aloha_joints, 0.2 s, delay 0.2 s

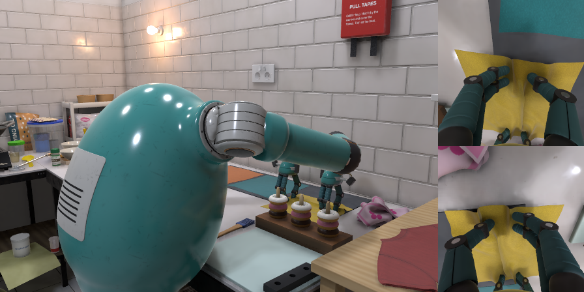R joints 87 30 -57 57 72 -92 -139, 595 -104 784, -8 1 -100, -100 -1 8, 30, tips 0 -37 145, 12 10 146, -12 10 147. L joints 96 30 -76 55 -93 84 44, 591 82 784, -9 2 -100, 100 -2 -9, 30, tips 0 37 146, 12 -10 147, -12 -10 147. Torso joints 427. Base. Camera -474 -826 1246, 62 76 -19, 77 -63 -2
[1.683, 0.527, -1.324, 0.963, -1.616, 1.469, 0.763, 0.24, 0.000, 0.037, 0.146, 0.012, -0.010, 0.147, -0.012, -0.010, 0.147, 1.526, 0.531, -0.991, 1.003, 1.262, -1.603, -2.425, 0.24, 0.000, -0.037, 0.145, 0.012, 0.010, 0.146, -0.012, 0.010, 0.147, 0.427, 0.000, 0.000, 0.000]

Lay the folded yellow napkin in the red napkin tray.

[1.683, 0.518, -1.325, 0.942, -1.613, 1.472, 0.749, 0.02, 0.000, 0.020, 0.147, 0.012, -0.010, 0.147, -0.012, -0.010, 0.147, 1.528, 0.524, -0.992, 0.986, 1.265, -1.604, -2.434, 0.25, 0.000, -0.039, 0.146, 0.012, 0.010, 0.146, -0.012, 0.010, 0.147, 0.427, 0.000, 0.000, 0.000]
